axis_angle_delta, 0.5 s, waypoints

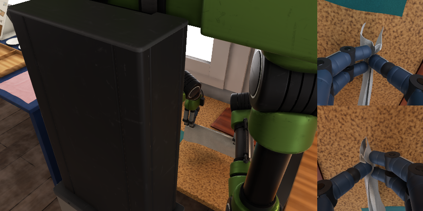R 440 -91 139, 4 0 -100, -100 2 -4, 0, tips 0 -6 143, 12 7 145, -12 7 146. L 435 113 139, 4 -1 -100, 100 8 3, 0, tips 0 7 143, 12 -7 145, -12 -9 146. Base. Camera -347 -257 863, 66 45 -60, 56 -83 0

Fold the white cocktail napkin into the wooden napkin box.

right position: 3.7 6.4 1.0; rotation: 0.01 -0.80 0.60 2.1; thumb: 0.0 0.4 -0.2; index: 0.0 -0.4 -0.1; middle: 0.0 -0.5 -0.2
left position: 4.0 6.3 1.0; rotation: 0.05 -0.79 0.61 2.5; gripper: 0.1; thumb: 0.0 -0.4 -0.2; index: 0.0 0.3 -0.1; middle: 0.0 0.6 -0.2
base: 0.0 0.0 0.0
